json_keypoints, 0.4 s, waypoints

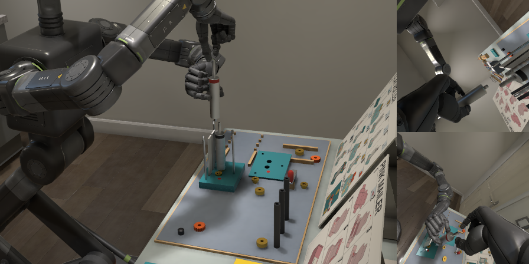R 483 -19 382, 0 4 -100, 17 99 4, 11, tips 15 28 124, 15 66 125, 7 44 74, -10 40 66, -21 39 60. L 479 -12 268, 75 -66 -2, 66 75 -1, 11, tips 15 -29 124, 15 -64 125, 7 -45 62, -10 -43 56, -22 -42 51. Base. Camera 895 -1253 821, -31 84 -45, 94 32 -6
{"right": {"points": [483.2, -23.3, 502.2, 480.8, -34.5, 381.7, 486.1, -3.5, 382.8], "thumb": [15.3, 28.3, 124.0], "index": [15.3, 65.7, 125.4], "middle": [6.6, 43.8, 74.4], "ring": [-9.6, 39.8, 65.9], "little": [-21.0, 38.9, 59.8]}, "left": {"points": [389.2, 67.1, 270.5, 489.2, -0.9, 268.0, 468.9, -23.8, 268.2], "thumb": [15.4, -28.9, 124.3], "index": [15.3, -63.7, 125.2], "middle": [6.8, -45.3, 62.5], "ring": [-10.1, -43.4, 55.6], "little": [-22.0, -42.2, 50.5]}, "base": [0.0, 0.0, 0.000]}

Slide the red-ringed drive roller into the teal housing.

{"right": {"points": [484.7, -19.2, 481.5, 481.9, -31.6, 361.2, 487.3, -1.0, 361.9], "thumb": [15.3, 29.2, 124.0], "index": [15.3, 64.1, 125.4], "middle": [6.6, 43.5, 73.8], "little": [-20.7, 38.8, 59.7]}, "left": {"points": [389.6, 65.6, 270.1, 485.4, -7.3, 269.0, 472.0, -22.2, 269.1], "thumb": [17.2, -46.3, 118.6], "index": [18.2, -47.8, 120.0], "middle": [6.8, -44.5, 63.3], "ring": [-10.2, -43.7, 55.4], "little": [-21.6, -42.2, 50.5]}, "base": [0.1, -0.1, 0.000]}
